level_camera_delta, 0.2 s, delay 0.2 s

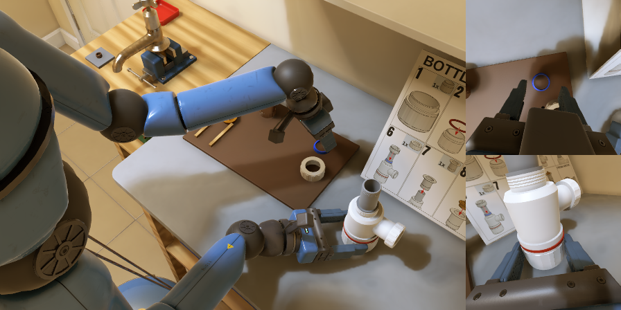R 162 854 448, 96 25 16, 16 0 -99, 67. L 122 820 675, 30 94 16, 48 0 -88, 57. Camera 884, -7 79 61, 100 9 0

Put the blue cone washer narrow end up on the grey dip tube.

R500499500500500500491 L499503503500500500500
